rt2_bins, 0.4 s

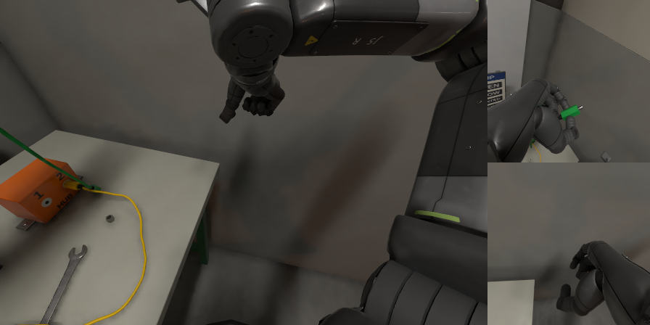R 440 -238 228, 29 11 -95, 35 -94 0, 18, tips 17 24 106, 17 70 108, 6 44 74, -10 40 66, -22 39 59. L 432 37 574, 33 -78 -53, -92 -39 0, 4, tips 19 -33 106, 18 -59 108, 7 -45 62, -10 -43 56, -22 -42 51. Base. Head -33 36. Camera 159 -48 430, 56 -44 -70, -54 -84 10

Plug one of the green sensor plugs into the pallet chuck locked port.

0 128 128 128 128 128 128 208 128 128 128 128 128 128 128 128 128 128 128 128 128 128 128 127 128 128 128 128 128 255 128 128 128 128 128 128 128 128 128 128 128 128 128 128 128 128 128 128 128 128
